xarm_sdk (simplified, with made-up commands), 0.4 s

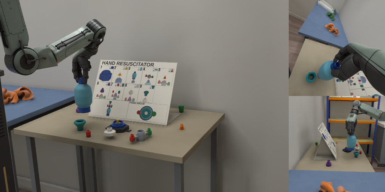R 478 -32 988, 1 1 -100, 50 87 1, 27, tips 20 33 148, 31 80 150, 8 79 150, -13 51 67. Base. Camera -890 -992 1328, 87 42 -25, 42 -91 -4
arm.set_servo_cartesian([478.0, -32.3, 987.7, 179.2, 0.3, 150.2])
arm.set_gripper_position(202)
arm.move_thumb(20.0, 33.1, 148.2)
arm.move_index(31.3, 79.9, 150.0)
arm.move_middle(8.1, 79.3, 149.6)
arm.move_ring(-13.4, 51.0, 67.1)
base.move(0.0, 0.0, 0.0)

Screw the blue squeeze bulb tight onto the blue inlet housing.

arm.set_servo_cartesian([483.6, -127.8, 992.8, 179.8, 0.3, 150.2])
arm.set_gripper_position(95)
arm.move_thumb(21.8, 53.9, 142.3)
arm.move_index(29.5, 67.8, 146.8)
arm.move_middle(7.7, 69.3, 146.2)
arm.move_ring(-13.4, 51.1, 67.1)
